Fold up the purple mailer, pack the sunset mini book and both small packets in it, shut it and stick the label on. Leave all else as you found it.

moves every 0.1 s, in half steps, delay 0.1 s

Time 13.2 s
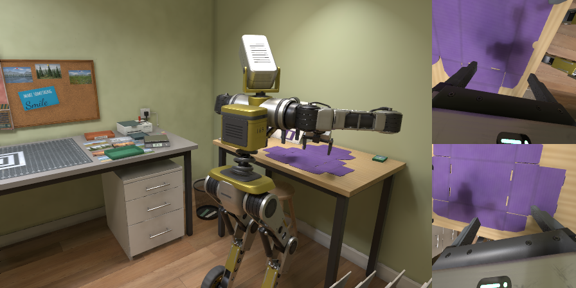C516 R629606581515593533581508441110e663550504 L607605621500600500419500441110e544564653

R468496456473540507500
R490498482488516502500
hold
hold
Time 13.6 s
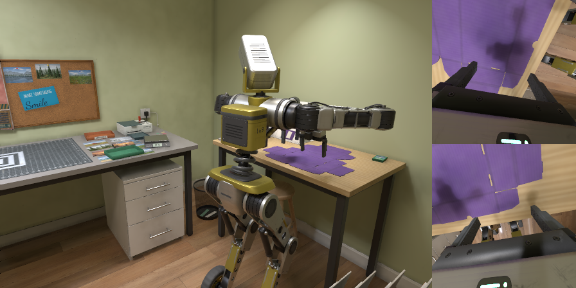C516 R622605571515598510559500419110e663549513 L607604621500600500419500441110e544564653

L500500500
hold
hold
L495538480500500500497
L490576459
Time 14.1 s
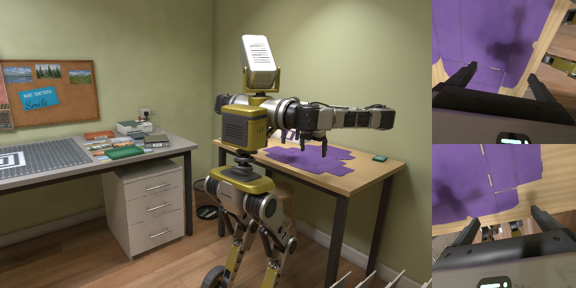C516 R622606571514598510559499419110e663549513 L607605621501600500419500441110e544564653

L488592451
L487586456502502499500
L490570470
L496552482e497520491
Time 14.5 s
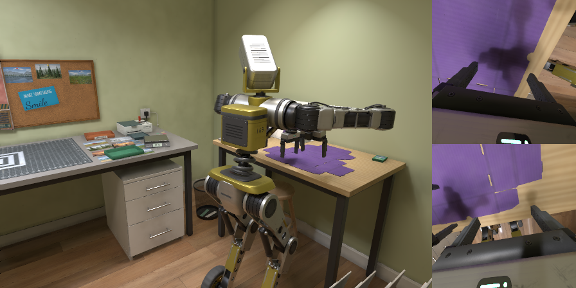C516 R622606571514598510559499419110e663549513 L605624611500600501419501442107e544573650

L500540494e496512495
L499534498e495510497
L498524501
R501502502 L498524501
